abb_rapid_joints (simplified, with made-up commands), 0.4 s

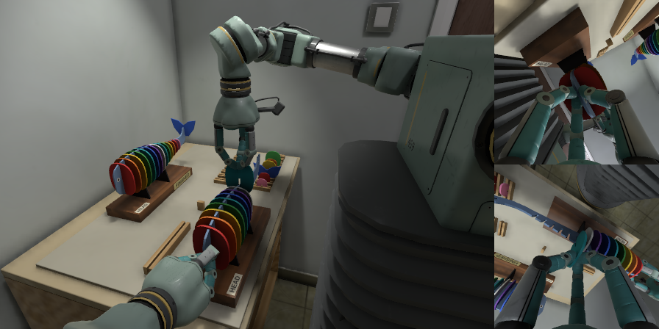R joints 99 24 -90 112 137 -113 36, 421 -65 220, -2 -3 -100, 1 100 -3, 0, tips 0 -9 146, 5 5 144, -5 5 145. L joints 48 59 -70 106 -58 52 -7, 414 124 115, -1 -93 -36, 100 -1 -1, 0, tips 0 12 145, 5 -3 145, -5 -2 145. Torso joints 333. Base. Camera 252 441 472, 25 -86 -43, -96 -29 1
T_ROB_R: MoveAbsJ [98.7,23.9,-89.5,111.8,136.8,-112.7,35.7], v10, fine, tool0;
T_ROB_R: g_MoveTo 0.0;
T_ROB_R: Set_thumb [0.0,-8.6,146.5];
T_ROB_R: Set_index [5.2,5.2,144.2];
T_ROB_R: Set_middle [-4.6,5.2,145.0];
T_ROB_L: MoveAbsJ [48.2,59.4,-70.0,106.3,-58.1,52.2,-6.7], v10, fine, tool0;
T_ROB_L: g_MoveTo 0.0;
T_ROB_L: Set_thumb [0.0,11.5,145.2];
T_ROB_L: Set_index [4.8,-2.5,145.1];
T_ROB_L: Set_middle [-5.1,-2.4,145.0];
Set_torso [332.9];
Set_base [0.0,0.0,0.0];

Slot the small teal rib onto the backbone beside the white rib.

T_ROB_R: MoveAbsJ [93.9,24.1,-90.2,112.7,131.1,-111.4,35.6], v80, fine, tool0;
T_ROB_R: g_MoveTo 21.2;
T_ROB_R: Set_thumb [0.0,15.2,131.0];
T_ROB_R: Set_index [-17.2,-10.5,125.1];
T_ROB_R: Set_middle [18.7,-10.6,124.9];
T_ROB_L: g_MoveTo 25.1;
T_ROB_L: Set_thumb [0.0,-10.7,131.2];
T_ROB_L: Set_index [-22.1,13.0,120.3];
T_ROB_L: Set_middle [21.9,12.8,120.3];
